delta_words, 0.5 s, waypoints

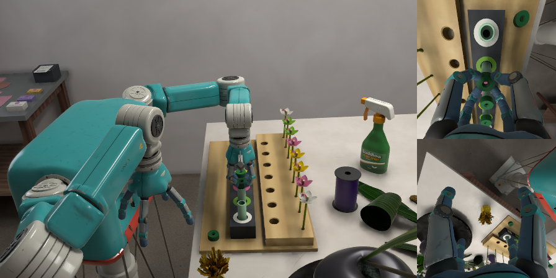R -151 559 715, 0 100 0, 20 0 98, 126, tips 0 -73 123, 72 0 123, 0 72 123, -72 0 123. L 42 735 1089, -1 100 0, -74 -1 -67, 26, tips 0 19 122, 20 0 122, 0 -21 122, -19 0 123. Base. Camera 869, -4 47 88, 100 7 0

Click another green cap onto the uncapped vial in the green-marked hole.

R right 0 L left 2 down 33 near 1 close 16t500477486i467500477m500532478r533500477 B500500500
